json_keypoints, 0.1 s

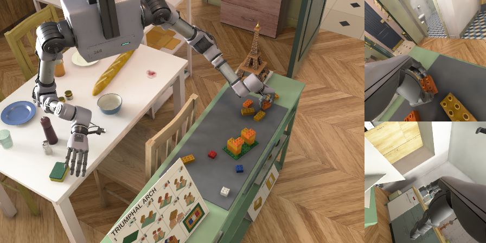R 454 -291 1104, 54 -45 -71, 79 -1 61, 96, tips 15 -12 123, 26 105 124, 5 106 125, -16 106 122, -40 102 103. L 231 726 829, 0 0 -100, 21 -98 0, 41, tips 14 -19 124, 23 -75 125, 5 -75 125, -11 -40 60, -27 -38 55. Base. Camera 1493 -301 2356, -63 27 -72, 42 91 -3
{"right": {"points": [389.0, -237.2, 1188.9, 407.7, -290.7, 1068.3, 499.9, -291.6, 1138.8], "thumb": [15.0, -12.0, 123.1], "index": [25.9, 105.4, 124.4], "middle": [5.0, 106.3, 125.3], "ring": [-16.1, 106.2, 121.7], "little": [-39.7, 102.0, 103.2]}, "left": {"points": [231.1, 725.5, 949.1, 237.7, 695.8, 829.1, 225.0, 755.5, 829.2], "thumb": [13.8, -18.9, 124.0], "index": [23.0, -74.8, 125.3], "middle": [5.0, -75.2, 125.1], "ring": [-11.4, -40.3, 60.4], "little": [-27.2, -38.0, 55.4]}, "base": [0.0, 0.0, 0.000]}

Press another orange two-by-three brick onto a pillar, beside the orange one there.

{"right": {"points": [388.9, -237.1, 1188.8, 407.7, -290.6, 1068.2, 499.8, -291.6, 1138.7]}, "left": {"points": [239.9, 712.2, 967.1, 244.9, 689.7, 847.1, 235.4, 734.8, 847.2], "thumb": [19.7, -62.6, 106.8], "index": [21.0, -51.3, 119.2], "middle": [5.0, -52.4, 117.2], "ring": [-11.4, -40.3, 58.2], "little": [-27.2, -38.0, 54.2]}, "base": [0.0, -0.1, 0.000]}
